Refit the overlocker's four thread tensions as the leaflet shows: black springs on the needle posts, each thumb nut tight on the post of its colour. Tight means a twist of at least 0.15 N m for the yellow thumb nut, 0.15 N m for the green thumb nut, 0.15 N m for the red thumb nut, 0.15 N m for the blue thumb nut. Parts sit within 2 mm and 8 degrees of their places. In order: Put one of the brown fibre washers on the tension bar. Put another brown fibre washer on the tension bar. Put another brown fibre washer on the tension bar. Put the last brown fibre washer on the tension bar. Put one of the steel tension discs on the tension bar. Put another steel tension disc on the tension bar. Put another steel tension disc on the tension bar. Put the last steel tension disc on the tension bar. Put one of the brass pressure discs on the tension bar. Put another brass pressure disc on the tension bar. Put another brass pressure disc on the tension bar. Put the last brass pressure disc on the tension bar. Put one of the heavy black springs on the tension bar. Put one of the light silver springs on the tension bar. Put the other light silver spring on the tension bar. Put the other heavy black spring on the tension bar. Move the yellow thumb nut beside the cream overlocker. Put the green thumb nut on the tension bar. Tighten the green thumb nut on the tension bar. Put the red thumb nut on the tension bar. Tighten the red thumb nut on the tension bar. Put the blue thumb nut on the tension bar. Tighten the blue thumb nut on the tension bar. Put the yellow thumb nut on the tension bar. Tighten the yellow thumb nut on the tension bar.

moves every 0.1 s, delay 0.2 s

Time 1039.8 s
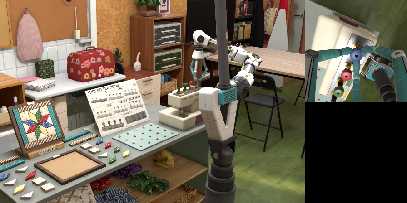C518 R578658865500600500556500417022t500484699i515509699m485509699e658619839

R500498498500573500500t500513496i484492494m514490494e501498499
R500498498500573500500t500514496i483491494
R499498498500573500500m515489494
R499498498500573500500
R499499498500573500500i482492494m514489494e501497499
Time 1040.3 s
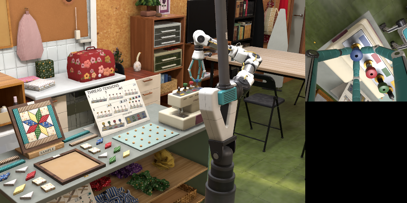C518 R578658865500600500457500410021t500484699i515508699m485509699e659619839

R499499498500574500500
R499498498501574500500
R499498498501573500500
R499499499500573500500e501498499
R499499499500573500500
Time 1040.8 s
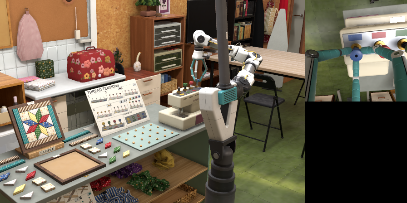C518 R578658865500600500400500502021t500484699i515508699m485508699e659618838

R500498499500573500500
R500498499500573500500
R500499499500573500500e503498498
R500499499501574500500
R500498499501574500500
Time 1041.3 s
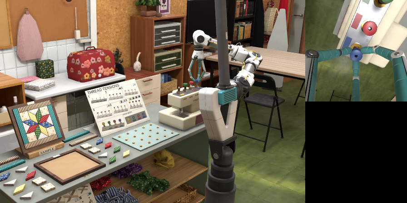C518 R578658865500600499450501587021t500484699i514509699m485508699e659617838

R500499499501573500500
R500499499500573500500e503497498
R500499499500573500500i484491494m516490494
R500498499500573500500
R500499499501573500500
